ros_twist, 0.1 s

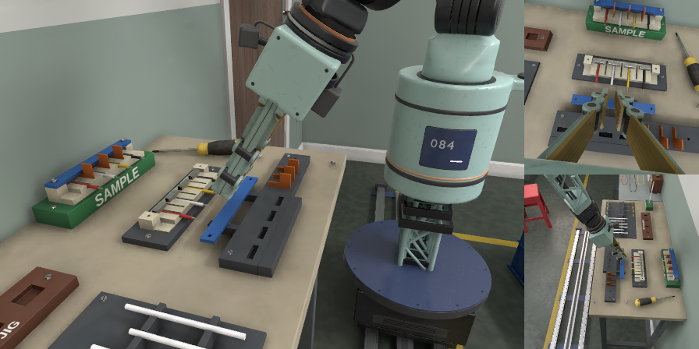R 704 -400 68, 0 -51 -86, -100 1 -1, 13. Base. Camera 1170 -202 336, -85 -27 -46, -29 96 -2

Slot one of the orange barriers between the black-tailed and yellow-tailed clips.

twist: {linear: {x: -0.151, y: 0.097, z: 0.028}, angular: {x: 0.62, y: 0.02, z: -0.02}}
gripper: {position: 0.013}
cmd_vel: {linear: {x: 0.000, y: 0.000}, angular: {z: 0.00}}
